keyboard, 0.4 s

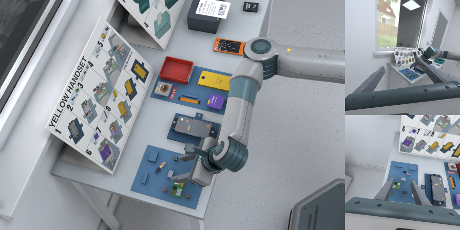R -101 1297 510, -56 81 19, 32 0 95, 59. L -5 1119 87, -52 7 85, 82 -27 51, 128. Base. Camera 1407, -8 88 47, 100 10 0

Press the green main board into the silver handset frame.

R> a14 f54 s15
